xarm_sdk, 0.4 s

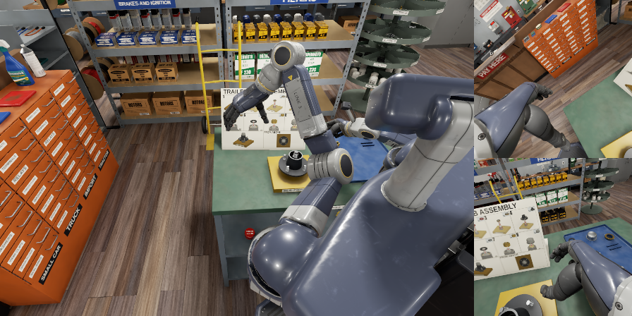R 458 -366 178, 54 41 -73, 52 -85 -9, 59, tips 15 10 124, 23 84 126, 6 84 126, -10 40 66, -21 40 59. L 484 5 375, 2 -10 -99, -56 -82 8, 96, tips 15 12 123, 21 -106 124, 4 -106 125, -13 -107 122, -28 -104 102. Base. Camera -29 370 813, 61 -39 -69, -55 -84 -2
right.set_servo_cartesian([458.5, -366.4, 178.1, -173.3, -42.6, 27.3])
right.set_gripper_position(522)
right.move_thumb(15.0, 9.8, 124.4)
right.move_index(23.5, 83.6, 125.7)
right.move_middle(6.4, 83.8, 125.6)
right.move_ring(-10.2, 40.2, 66.1)
right.move_little(-21.1, 39.5, 59.1)
left.set_servo_cartesian([484.1, 5.3, 375.2, 175.7, -4.2, -34.2])
left.set_gripper_position(850)
left.move_thumb(15.0, 12.0, 123.1)
left.move_index(21.1, -105.6, 124.2)
left.move_middle(4.0, -106.2, 125.3)
left.move_ring(-12.6, -106.9, 121.5)
left.move_little(-28.2, -104.4, 102.2)
base.move(0.0, 0.0, 0.0)

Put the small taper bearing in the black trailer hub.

right.set_servo_cartesian([452.3, -477.7, 155.6, -172.1, -35.0, 5.8])
right.set_gripper_position(499)
right.move_thumb(15.0, 10.4, 124.5)
right.move_index(23.5, 82.8, 125.7)
right.move_middle(6.4, 83.0, 125.1)
right.move_ring(-9.9, 40.2, 66.8)
right.move_little(-20.7, 39.6, 59.1)
left.set_servo_cartesian([484.1, 5.3, 375.4, 175.7, -4.3, -34.1])
base.move(0.0, -0.2, 0.0)
